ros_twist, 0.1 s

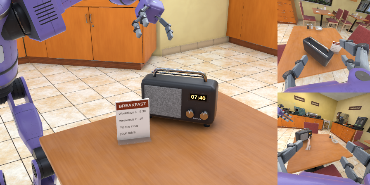R 541 -73 320, 41 90 -15, 91 -42 -2, 128. L 363 549 280, 83 -28 -48, -11 -93 35, 109. Camera 1328 -63 553, -80 44 -41, 49 87 -3

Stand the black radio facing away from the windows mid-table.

right_twist: {linear: {x: 0.000, y: 0.000, z: 0.000}, angular: {x: 0.00, y: 0.00, z: 0.00}}
right_gripper: {position: 0.128}
left_twist: {linear: {x: 0.081, y: -0.023, z: 0.010}, angular: {x: 0.13, y: 0.57, z: 0.23}}
left_gripper: {position: 0.093}
